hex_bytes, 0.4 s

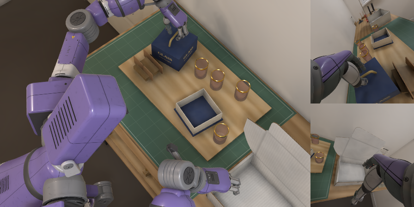R 123 1163 361, 0 100 0, 99 0 15, 96, tips 15 -12 123, 21 106 124, 4 106 125, -13 107 122. L 34 1329 1014, 0 100 0, -81 0 58, 23, tips 15 -28 124, 24 -66 125, 7 -66 125, -10 -40 66. Base. Camera 1463, -3 88 47, 100 3 0

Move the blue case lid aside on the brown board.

8008008008008008000008008008008008008008008008008008008008037FB853800800800C33800800800800800800800800800800800800800800800
